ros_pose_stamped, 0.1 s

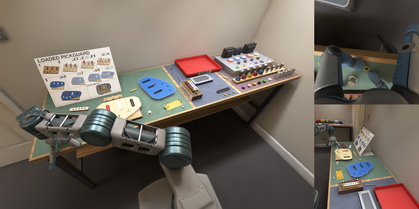R 449 502 -11, 10 -6 -99, 53 85 0, 20, tips 0 -20 127, 123 0 139, 0 20 127, -123 0 139. Base. Head -13 47. Camera 18 145 647, 67 -16 -73, -23 -97 0
pose: {position: {x: 0.4490, y: 0.5023, z: -0.0109}, orientation: {x: 0.276, y: 0.959, z: -0.017, w: 0.056}}
gripper: {position: 0.0204}
thumb: {thumb_x: 0.0000, thumb_y: -0.0198, thumb_z: 0.1270}
index: {index_x: 0.1234, index_y: 0.0000, index_z: 0.1388}
middle: {middle_x: 0.0000, middle_y: 0.0196, middle_z: 0.1271}
ring: {ring_x: -0.1234, ring_y: 0.0000, ring_z: 0.1388}
base: {forward: 0.0000, left: 0.0000, turn_left: 0.000}
head: {pan: -0.230, tilt: 0.813}

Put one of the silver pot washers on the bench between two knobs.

pose: {position: {x: 0.4491, y: 0.5025, z: -0.0054}, orientation: {x: 0.274, y: 0.960, z: -0.017, w: 0.056}}
gripper: {position: 0.0205}
thumb: {thumb_x: 0.0000, thumb_y: -0.0199, thumb_z: 0.1269}
index: {index_x: 0.1240, index_y: 0.0000, index_z: 0.1381}
middle: {middle_x: 0.0000, middle_y: 0.0191, middle_z: 0.1270}
ring: {ring_x: -0.1239, ring_y: 0.0000, ring_z: 0.1381}
